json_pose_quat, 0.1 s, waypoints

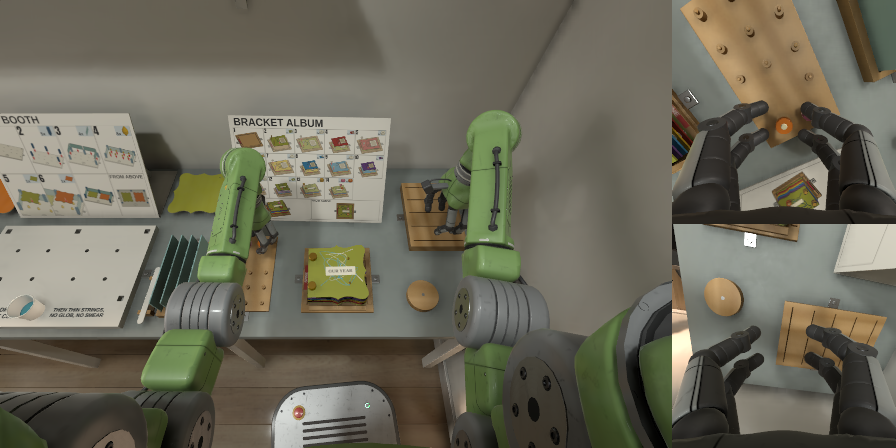R 493 -295 161, -1 9 -100, 100 9 0, 50, tips 19 -33 147, 18 33 147, -18 33 147, -18 -33 147. L 532 174 53, -14 10 -98, 57 82 0, 35, tips 18 26 146, 18 -25 147, -18 -26 146, -18 26 147. Base. Head -5 57. Camera 103 -7 774, 54 -5 -84, -9 -100 0
{"right": {"position": [0.493, -0.295, 0.161], "rotation": [0.033, -0.674, -0.737, -0.030], "gripper": 0.050, "thumb": [0.019, -0.033, 0.147], "index": [0.018, 0.033, 0.147], "middle": [-0.018, 0.033, 0.147], "ring": [-0.018, -0.033, 0.147]}, "left": {"position": [0.532, 0.174, 0.053], "rotation": [0.083, -0.299, -0.950, -0.027], "gripper": 0.035, "thumb": [0.018, 0.026, 0.146], "index": [0.018, -0.025, 0.147], "middle": [-0.018, -0.026, 0.146], "ring": [-0.018, 0.026, 0.147]}, "base": [0.000, 0.000, 0.000], "head": [-0.088, 0.994]}

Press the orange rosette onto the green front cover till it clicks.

{"right": {"position": [0.494, -0.295, 0.160]}, "left": {"position": [0.533, 0.175, 0.041]}, "base": [0.000, 0.000, 0.001]}
